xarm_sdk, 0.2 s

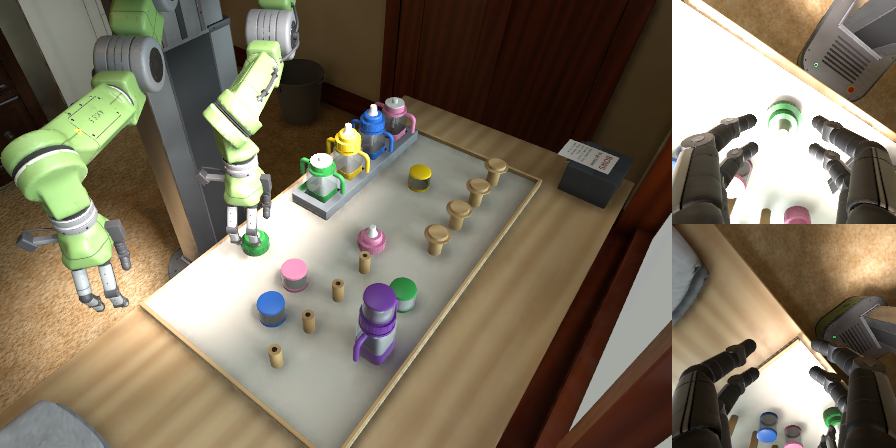R 293 -486 123, 0 0 -100, -79 61 0, 60, tips 19 -38 147, 18 38 146, -18 38 146, -18 -38 146. L 338 -216 69, 0 0 -100, -51 86 0, 61, tips 18 38 146, 18 -38 146, -18 -38 147, -18 38 147. Base. Camera 883 -626 760, -43 54 -72, 78 62 0
right.set_servo_cartesian([293.3, -486.0, 122.6, 179.9, -0.1, -127.9])
right.set_gripper_position(407)
right.move_thumb(18.8, -38.1, 146.5)
right.move_index(18.4, 38.3, 146.4)
right.move_middle(-18.4, 37.9, 146.4)
right.move_ring(-18.4, -38.3, 146.4)
left.set_servo_cartesian([338.4, -215.9, 68.8, 179.8, -0.1, -149.2])
left.set_gripper_position(411)
left.move_thumb(18.4, 38.5, 146.4)
left.move_index(18.4, -38.5, 146.3)
left.move_middle(-18.4, -38.2, 146.7)
left.move_ring(-18.4, 38.3, 146.7)
base.move(0.0, 0.0, 0.0)

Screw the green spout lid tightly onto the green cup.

right.set_servo_cartesian([293.4, -486.0, 122.5, 179.8, -0.1, -128.0])
right.set_gripper_position(408)
right.move_thumb(18.8, -37.9, 146.5)
right.move_index(18.4, 39.0, 146.4)
right.move_middle(-18.4, 38.3, 146.5)
right.move_ring(-18.4, -38.8, 146.4)
left.set_servo_cartesian([338.8, -216.8, 45.3, 180.1, -0.1, -149.2])
left.set_gripper_position(412)
left.move_index(18.4, -38.6, 146.1)
left.move_middle(-18.4, -37.8, 146.2)
left.move_ring(-18.4, 37.9, 146.2)
